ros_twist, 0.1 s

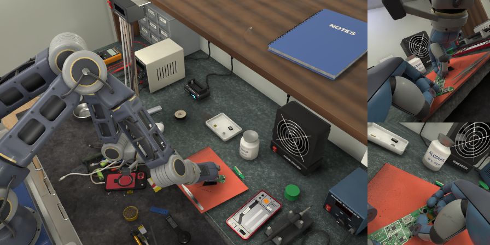R 747 -229 908, 19 29 -94, 94 -34 9, 11, tips 14 22 90, 14 56 92, 6 36 62, -8 34 55. L 687 -173 916, 30 -63 -72, -76 31 -58, 0, tips 18 -37 68, 14 -40 105, 5 -37 63, -8 -34 56. Camera 354 -766 1795, 37 61 -70, 82 -57 -6

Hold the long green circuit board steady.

right_twist: {linear: {x: 0.001, y: -0.008, z: 0.040}, angular: {x: 0.00, y: 0.00, z: 0.00}}
right_gripper: {position: 0.011}
right_thumb: {thumb_x: 0.000, thumb_y: 0.000, thumb_z: 0.000}
right_index: {index_x: 0.000, index_y: 0.000, index_z: 0.000}
right_middle: {middle_x: 0.000, middle_y: 0.000, middle_z: 0.000}
right_ring: {ring_x: 0.000, ring_y: 0.000, ring_z: 0.000}
left_twist: {linear: {x: 0.000, y: 0.000, z: 0.000}, angular: {x: 0.00, y: 0.00, z: 0.00}}
left_gripper: {position: 0.000}
left_thumb: {thumb_x: 0.000, thumb_y: 0.000, thumb_z: 0.000}
left_index: {index_x: 0.000, index_y: 0.000, index_z: 0.000}
left_middle: {middle_x: 0.000, middle_y: 0.000, middle_z: 0.000}
left_ring: {ring_x: 0.000, ring_y: 0.000, ring_z: 0.000}
